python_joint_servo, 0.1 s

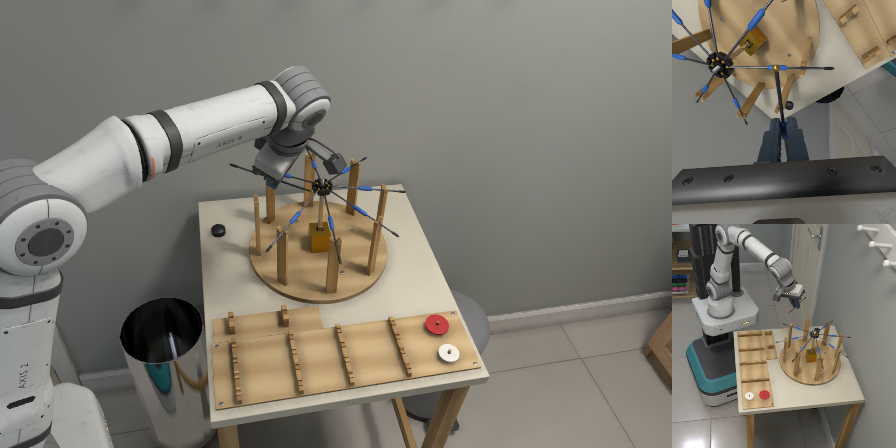R joints -14 14 81 23 79 -115, 556 210 264, 2 39 -92, -81 -53 -24, 7. Torso joints 285. Camera 235 -482 880, 40 61 -69, 87 -50 6
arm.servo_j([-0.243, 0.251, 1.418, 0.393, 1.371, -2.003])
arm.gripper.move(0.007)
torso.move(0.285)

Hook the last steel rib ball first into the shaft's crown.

arm.servo_j([-0.268, 0.323, 1.318, 0.408, 1.435, -2.131])
arm.gripper.move(0.000)
